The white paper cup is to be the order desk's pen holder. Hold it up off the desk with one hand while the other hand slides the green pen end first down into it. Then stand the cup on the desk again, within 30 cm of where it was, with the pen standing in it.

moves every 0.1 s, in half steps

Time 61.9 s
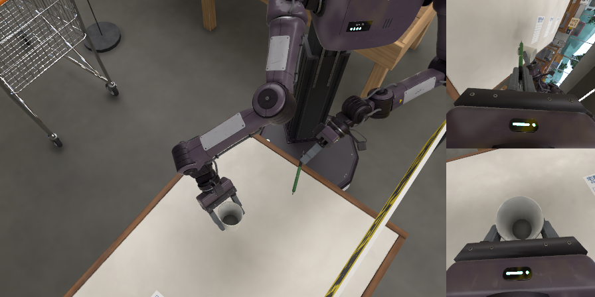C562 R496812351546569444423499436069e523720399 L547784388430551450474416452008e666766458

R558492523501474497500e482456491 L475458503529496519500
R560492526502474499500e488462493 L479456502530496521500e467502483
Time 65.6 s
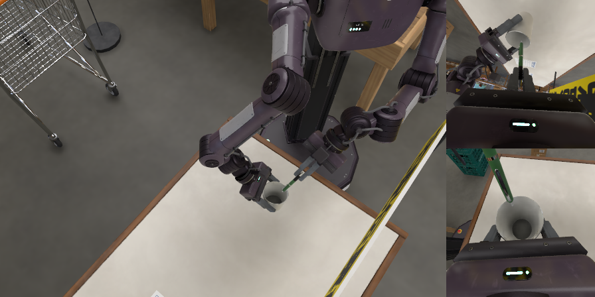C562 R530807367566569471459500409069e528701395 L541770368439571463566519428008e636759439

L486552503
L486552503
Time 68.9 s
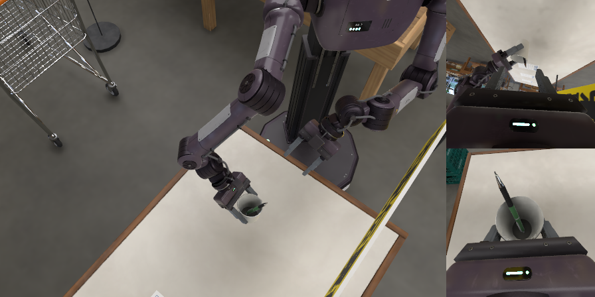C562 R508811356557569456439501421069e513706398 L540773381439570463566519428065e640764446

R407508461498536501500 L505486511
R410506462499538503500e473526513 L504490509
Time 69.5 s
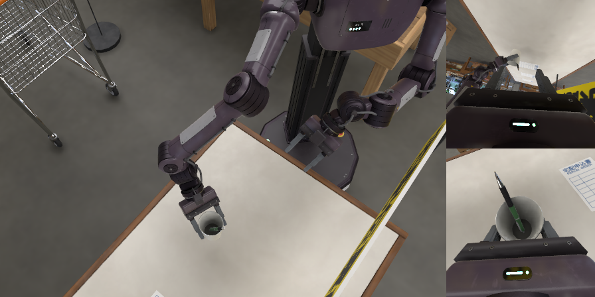C562 R477814343535569437412500452069e505715403 L541771382439570463566519428065e639764447

R417510468500538500500e493534512
R419512467499536503500e489532514
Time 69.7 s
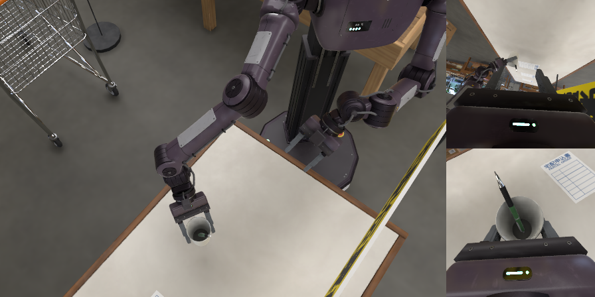C562 R468816339527569433407501464069e504719404 L541771382439570463566519428065e639764447

R418516469499536503500e489538519
R422520469499534503500e486542525
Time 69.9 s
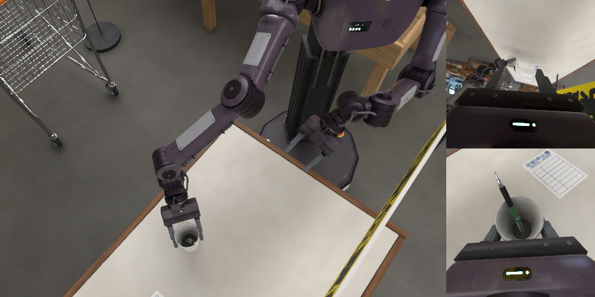C562 R458818336517570430403501477069e503722406 L541771382439570463566519428065e639764447

R434524475498528501500e475548535
R448526481498520501500e458548550
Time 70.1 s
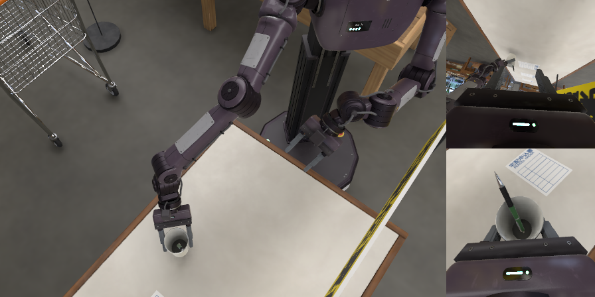C562 R451821332510570429401501487069e501727410 L541771382439570463566519428065e639764447

R462524487499512503500e446546562
R474520493e443544573
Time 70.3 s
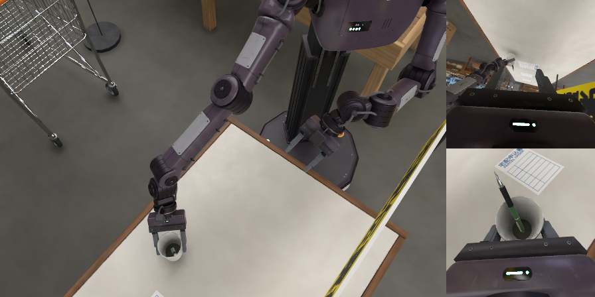C562 R446824330506570428400500492069e495732416 L541771382439570463566519428065e639764447

R494518501
R512516507
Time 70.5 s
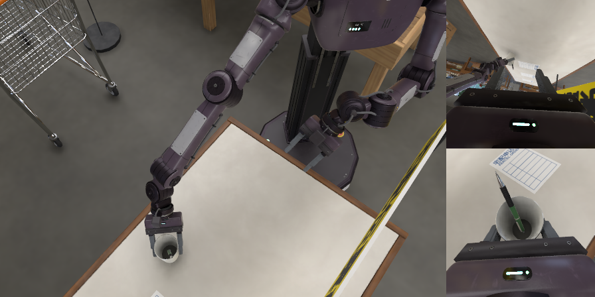C562 R444827330505570429400500492069e490735423 L541771382439570463566519428065e639764447

hold
R511498504
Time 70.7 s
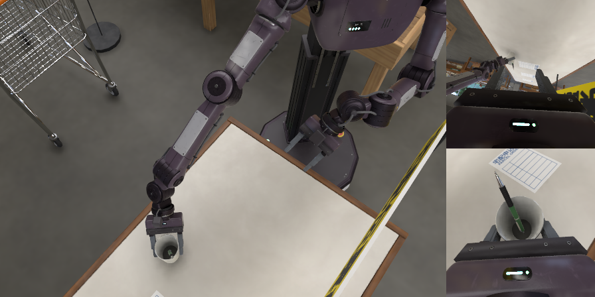C562 R444827330505569428400500493070e490736423 L541771382439570463566519428065e639764447

hold
hold
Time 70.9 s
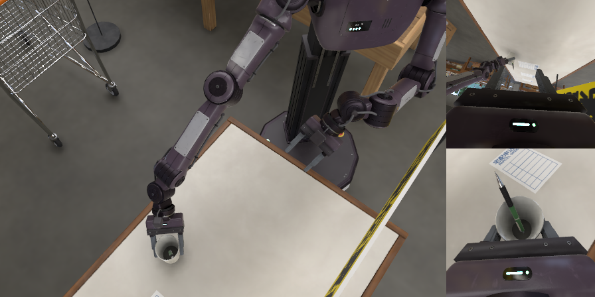C562 R444827329505569428400500493070e491736423 L541771382439570463566519428065e639764447

R508498507 L501498502
hold
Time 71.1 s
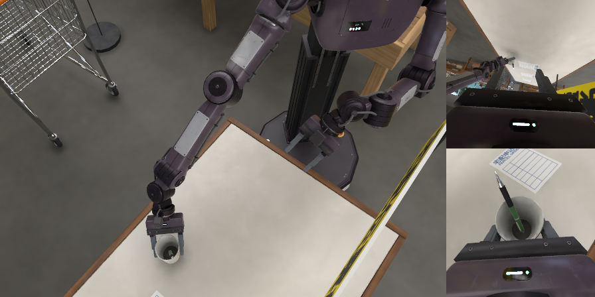C562 R444827329505569428400500493070e491736423 L541771382439570463566519428065e639764447

R508498507502498499531
hold
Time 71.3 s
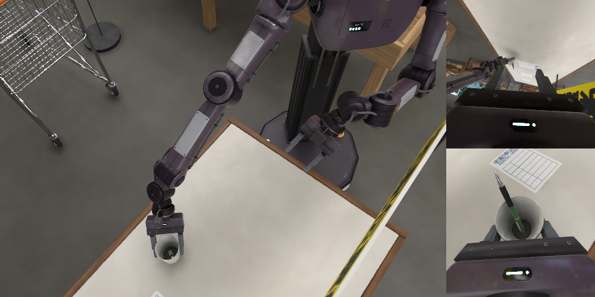C562 R444827330506569428400500492070e491736423 L541771382439570463566519428065e639764447

R508498507500500500500
hold
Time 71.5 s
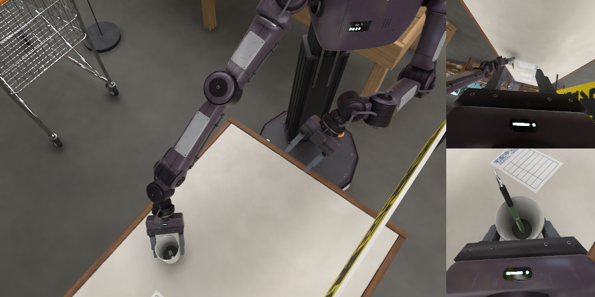C562 R445828330506569428400500492080e491737423 L541771382439570463566519428065e639764447

hold
hold
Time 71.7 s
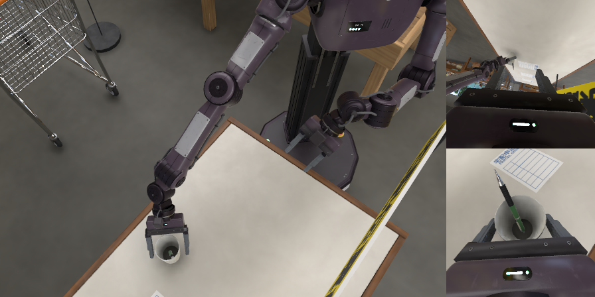C562 R445828329506569428400500492101e491737423 L541771382439570463566519428065e639764447

R498488510e513498489
R495486518e526492476
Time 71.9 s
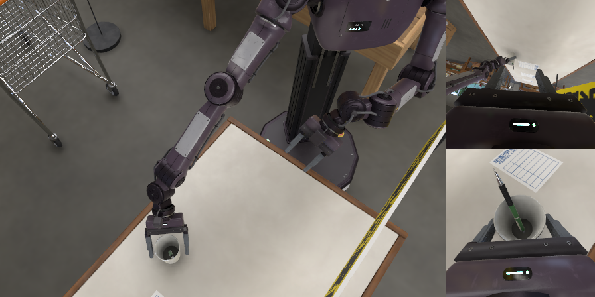C562 R444828330506569428400500492101e492737422 L541771382439570463566519428065e639764447

R504482531500500500504e533480459
R510478551e537468448
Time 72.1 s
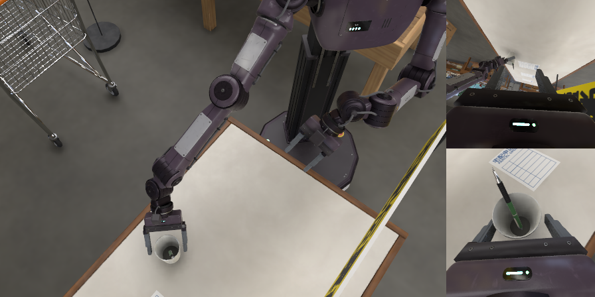C562 R443826333505569428400500493101e496735417 L541771382439570463566519428065e639764447

R510468564500498500509e542466450
R502452577
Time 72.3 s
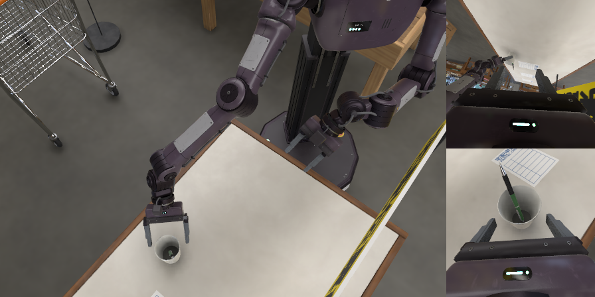C562 R444824339506569428400500492110e502730411 L541771382439570463566519428065e639764447

R496440582
R494442572
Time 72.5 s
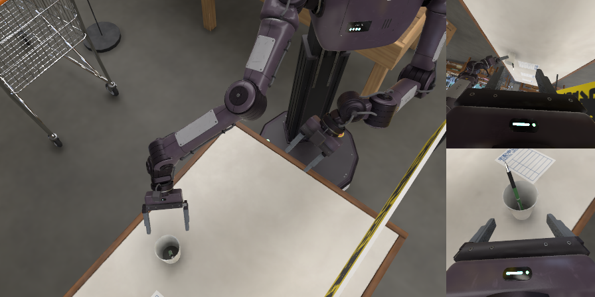C562 R444817348505569428400500492110e507727407 L541771382439570463566519428065e639764447

R495452558
R497468539
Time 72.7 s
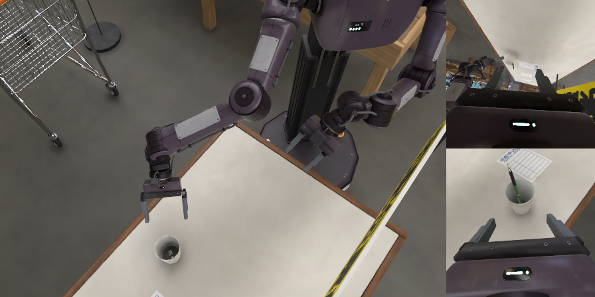C562 R443812355505569428400500492110e509726405 L541771382439570463566519428065e639764447

R498482523
R501492511
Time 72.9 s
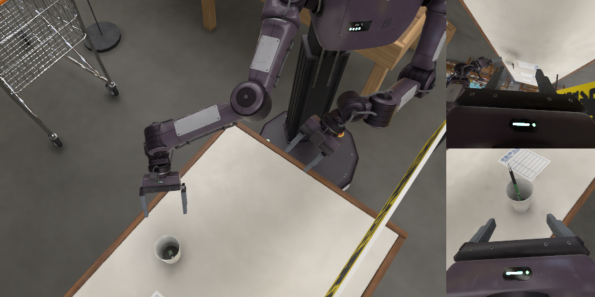C562 R443810357506569428400500492110e509726405 L541771382439570463566519428065e639764447

hold
hold
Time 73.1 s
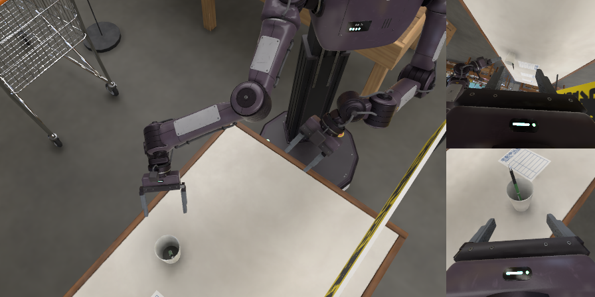C562 R443810357506569428400500492110e509727405 L541771382439570463566519428065e639764447

hold
hold
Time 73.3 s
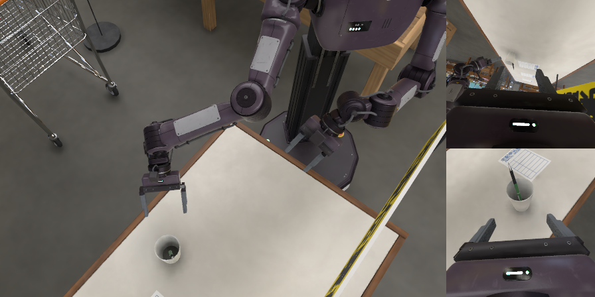C562 R443810357506569428400500492110e509727405 L541771382439570463566519428065e639764447

hold
hold
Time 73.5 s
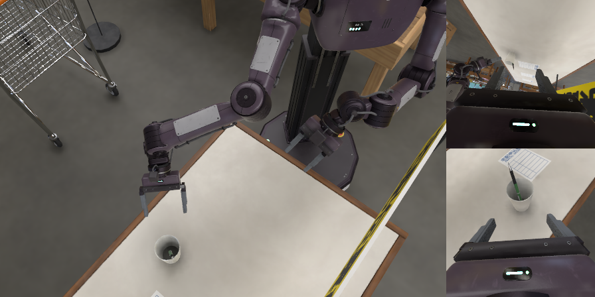C562 R443810357506569428400500492110e509727405 L541771382439570463566519428065e639764447

hold
hold
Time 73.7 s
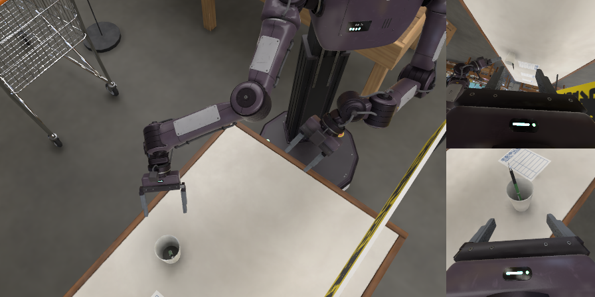C562 R443810357506569428400500492110e509727405 L541771382439570463566519428065e639764447

done
